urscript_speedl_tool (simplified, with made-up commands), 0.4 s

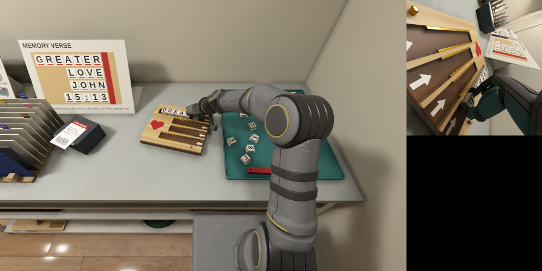R -29 595 557, 11 89 44, -97 0 25, 14, tips 14 21 104, 13 57 105, 5 38 52. Base. Head 0 53. Camera 633, 0 79 61, 100 0 0

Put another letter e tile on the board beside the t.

speedl(in_tool([-0.042, -0.020, -0.059, 0.07, 0.04, 0.10]), a=5)
rq_move(179)
set_thumb([0.000, -0.024, 0.000])
set_index([0.000, 0.024, 0.000])
set_middle([0.000, -0.001, 0.009])
set_base([0.000, 0.000, 0.000])
set_head([0.00, 0.00])
